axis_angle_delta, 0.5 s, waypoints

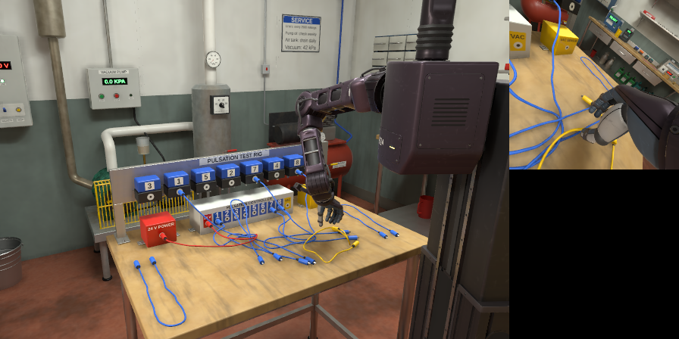R 154 -372 895, 7 -13 -99, -75 -66 4, 28, tips 13 19 104, 18 59 105, 4 60 105, -11 60 102, -23 62 92. Base. Camera 436 759 1414, -4 -96 -28, -100 4 0

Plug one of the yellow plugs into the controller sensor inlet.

position: -4.0 -5.2 -2.6; rotation: -0.27 0.21 -0.94 6.2; gripper: 2.8; thumb: 0.0 0.0 0.1; index: 0.0 0.0 0.0; middle: 0.0 0.0 0.0; ring: 0.0 0.0 0.0; little: 0.0 0.0 0.0
base: 0.0 0.0 0.0
